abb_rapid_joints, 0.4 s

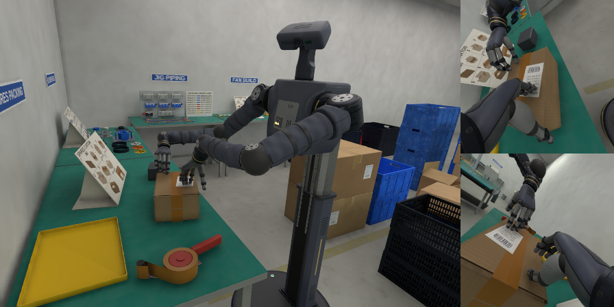R joints 20 44 -3 61 109 -91 -94, 495 -376 151, 14 48 -87, 23 84 50, 38, tips 16 22 124, 21 75 126, 4 76 125, -13 76 121, -27 77 110. L joints 66 -2 -93 84 60 -56 14, 411 -191 146, -3 12 -99, -25 96 12, 96, tips 15 12 123, 21 -104 125, 4 -107 125, -13 -107 122, -28 -105 102. Torso joints 816. Base. Camera 773 795 625, -45 -84 -30, -89 45 5
T_ROB_R: MoveAbsJ [20.3,44.1,-3.2,60.8,108.9,-90.8,-94.2], vmax, fine, tool0;
T_ROB_R: g_MoveTo 38.0;
T_ROB_R: Set_thumb [15.6,22.4,124.0];
T_ROB_R: Set_index [21.3,75.3,125.5];
T_ROB_R: Set_middle [3.9,75.5,125.0];
T_ROB_R: Set_ring [-12.6,75.8,121.2];
T_ROB_R: Set_little [-27.3,77.3,109.6];
T_ROB_L: MoveAbsJ [66.5,-1.5,-92.8,83.8,59.9,-56.3,13.7], vmax, fine, tool0;
T_ROB_L: g_MoveTo 96.0;
T_ROB_L: Set_thumb [14.7,11.8,123.0];
T_ROB_L: Set_index [21.0,-104.0,124.8];
T_ROB_L: Set_middle [4.0,-107.4,124.8];
T_ROB_L: Set_ring [-12.7,-106.7,121.9];
T_ROB_L: Set_little [-28.4,-104.6,102.1];
Set_torso [815.9];
Set_base [0.0,0.0,0.0];

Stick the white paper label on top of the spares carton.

T_ROB_R: MoveAbsJ [20.7,43.4,-3.7,59.0,108.7,-91.1,-95.4], vmax, fine, tool0;
T_ROB_R: g_MoveTo 54.8;
T_ROB_R: Set_thumb [12.6,5.3,125.2];
T_ROB_R: Set_index [21.3,75.4,125.6];
T_ROB_R: Set_middle [3.5,75.0,124.8];
T_ROB_R: Set_ring [-12.6,75.9,121.2];
T_ROB_R: Set_little [-27.2,77.5,109.6];
T_ROB_L: MoveAbsJ [66.5,-2.1,-92.9,82.7,60.8,-56.7,12.9], vmax, fine, tool0;
T_ROB_L: Set_thumb [14.6,11.8,122.9];
T_ROB_L: Set_index [21.4,-105.7,124.3];
T_ROB_L: Set_middle [5.0,-104.4,125.4];
T_ROB_L: Set_little [-28.4,-104.7,102.2];
